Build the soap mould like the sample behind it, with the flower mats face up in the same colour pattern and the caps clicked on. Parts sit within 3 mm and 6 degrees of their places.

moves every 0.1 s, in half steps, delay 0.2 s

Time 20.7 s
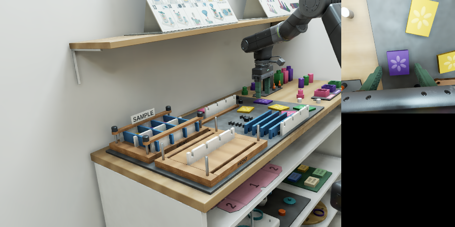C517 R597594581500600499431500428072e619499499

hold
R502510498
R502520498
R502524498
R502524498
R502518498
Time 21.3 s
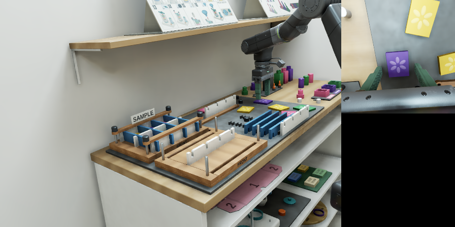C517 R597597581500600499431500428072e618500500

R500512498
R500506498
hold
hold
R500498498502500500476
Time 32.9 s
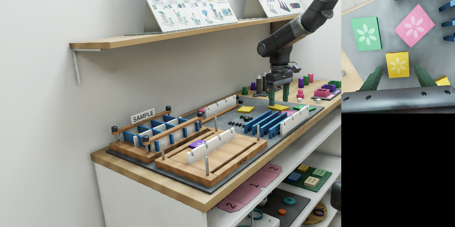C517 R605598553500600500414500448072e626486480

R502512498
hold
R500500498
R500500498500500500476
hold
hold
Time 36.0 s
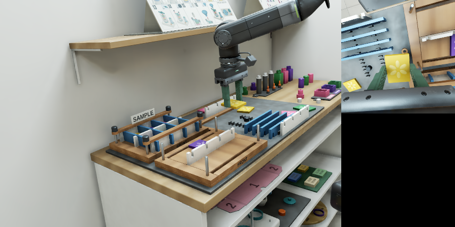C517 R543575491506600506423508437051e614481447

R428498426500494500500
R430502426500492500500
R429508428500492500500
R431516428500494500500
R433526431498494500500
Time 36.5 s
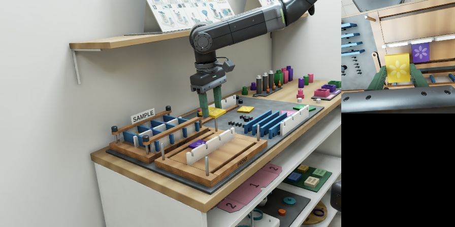C517 R523575470507599507428510432051e601486441

R439542437
R446554446500496502500
R463554461
R480546476
R491532489
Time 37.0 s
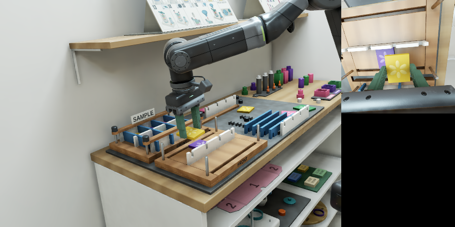C517 R506586453507599508431510429051e586495435

R498520498
hold
hold
hold
hold
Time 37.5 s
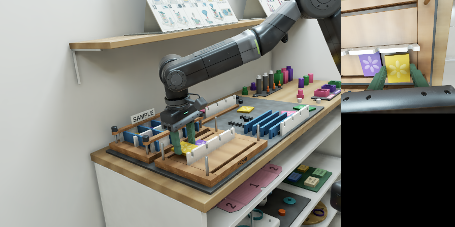C517 R503592451506600507431510428051e584497435

hold
R504498502
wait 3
R506504498
R508508495
R509508493500498500500
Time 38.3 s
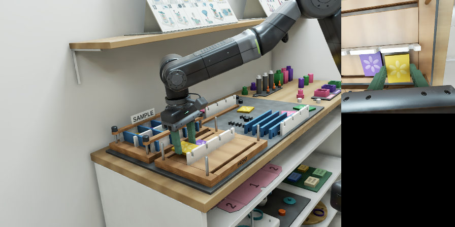C517 R504592451507600507431510428051e584496435

R506506494
R506506496
R504506498
hold
hold
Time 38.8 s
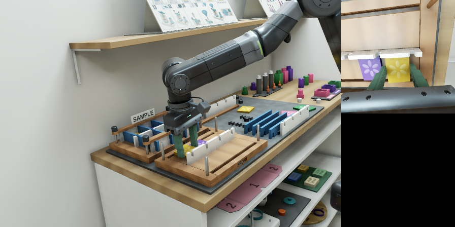C517 R505595450507599507431510428051e584496434

hold
R502498502500500500511
hold
hold
hold
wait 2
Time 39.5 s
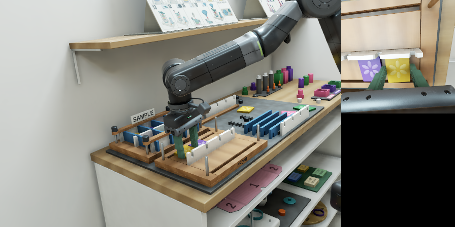C517 R505595450507599507431510428061e584496434

R502492500
R504482500
R515470509500502500510
R534462525
R553458540500504500500
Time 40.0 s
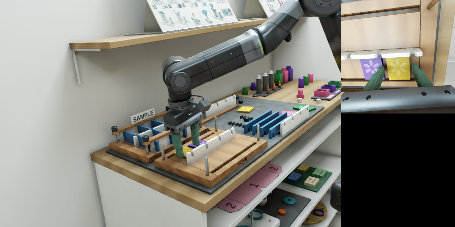C517 R507592451507599507431510428062e586495434

R568456552500504500500
R579462560500504500500
R583472563500506500500
R585482565500506500500
R585488565500506502500
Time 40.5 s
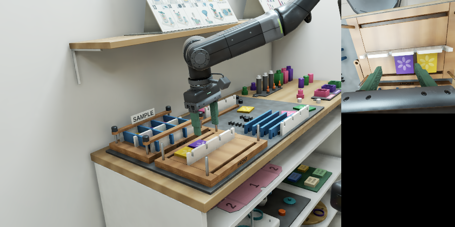C517 R525582465507600507428510431072e603485440

R585494565
R585498565500504502500
R585502565498506502500
R585502563498506502500
R585504563500506502500
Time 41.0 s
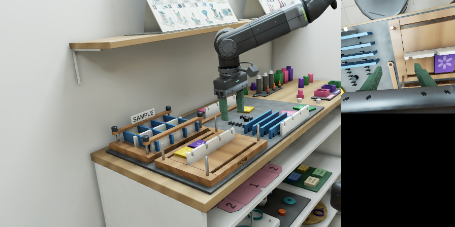C517 R549580483505600505425507435072e620479445

R585506565498506502500
R585510565498506502500
R585510565498506502500
R583510563498504502500
R583512563500504502500
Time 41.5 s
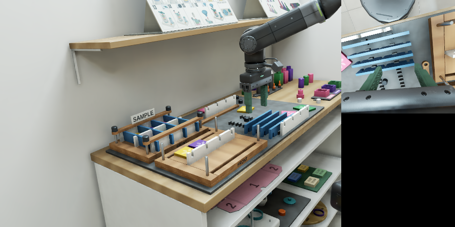C517 R572583501502600502421503439072e631477448

R583514565500506502500
R585514565498506502500
R585516565498506500500
R583516565500506500500
R581516565500506500500
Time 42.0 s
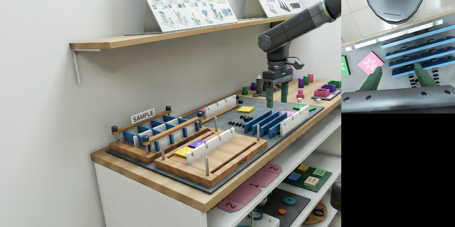C517 R596587519500600500418500443072e635477453

R583518565
R583520563500504498500
R579518562502506498500
R570516556502506498500
R557512545
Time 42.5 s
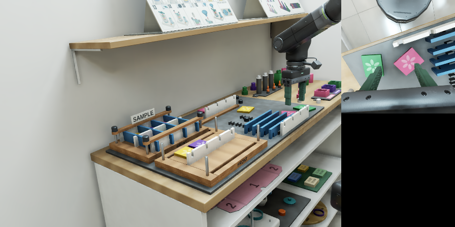C517 R618592537500600500415499447072e636479464

R542508531500502500500
R525504520
R511502509
hold
hold
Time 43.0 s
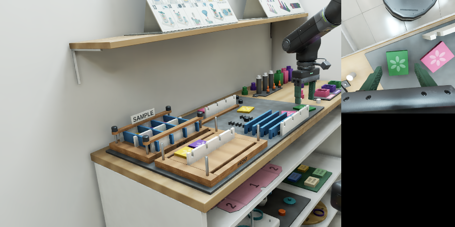C517 R628594545499600499414499449072e637481471

hold
hold
hold
R498500496
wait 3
R500508498
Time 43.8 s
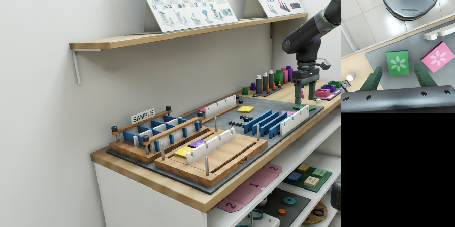C517 R628594544500600500414500449072e637481471

R500518498
R500524500
R500526500
R500520498
R500512498
R500506498
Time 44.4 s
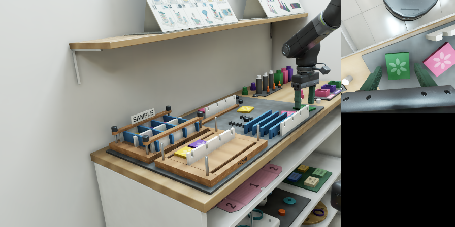C517 R628600545500600500414500449072e636482474

hold
hold
R500498498500500500476
hold
hold
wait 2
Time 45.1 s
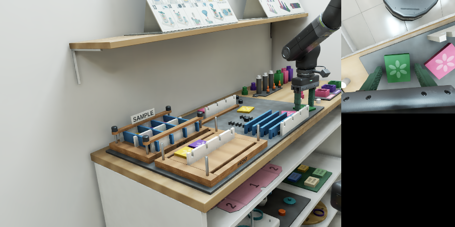C517 R628601544500600500414500449070e636482475

hold
R500492498
R500478498
R493460491
R480446478
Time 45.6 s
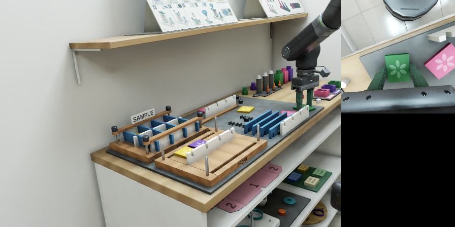C517 R628600544500600500414500449051e636482473

R463436461500498500500
R448432446500496500500
R437438435500494500500
R431450428500494500500
R430464426500494500500
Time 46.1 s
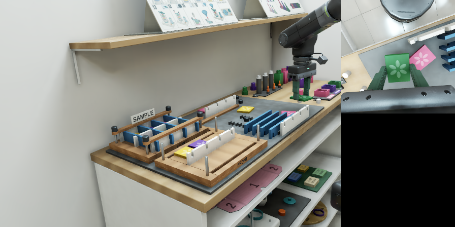C517 R618584535500600500415500447051e639477456

R426472424498492502500
R424478422498492502500
R424484422500492500500
R424488422500490500500
R422490422498490502500
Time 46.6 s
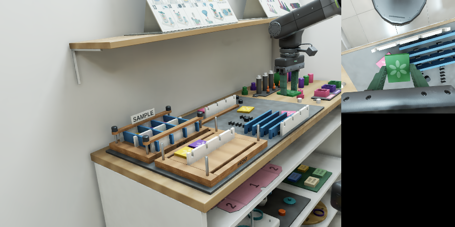C517 R598575514500600501419501442051e643475443

R422494422498492502500
R422496422498492502500
R422498422498490502500
R422500422498490500500
R422504422500492500500
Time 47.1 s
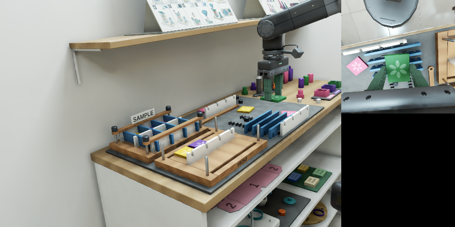C517 R577573492500600500424500435051e642475441

R422506422500492502500
R422508422498492502500
R422512422498494502500
R422518422
R424524424498498500500
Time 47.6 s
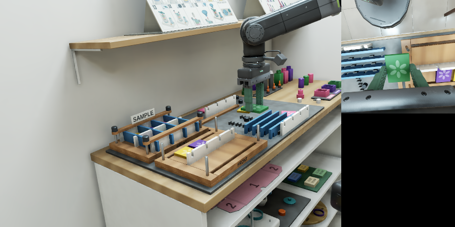C517 R555574471500600501430501429051e632476440

R427534428
R433548433
R446556446500500502500
R463556463
R480546478
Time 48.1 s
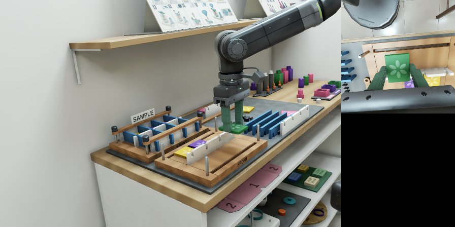C517 R536584451501600500430501428051e613481436

R493530491
R500516500
hold
hold
hold
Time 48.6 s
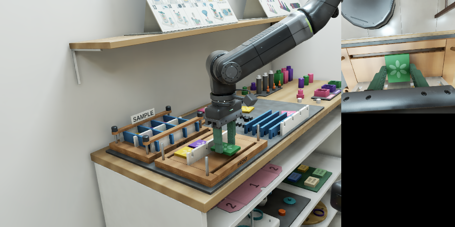C517 R532593447500600500430500428051e608483435

hold
hold
R502498502
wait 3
R500502504
R498506506
R496508506
R496508506
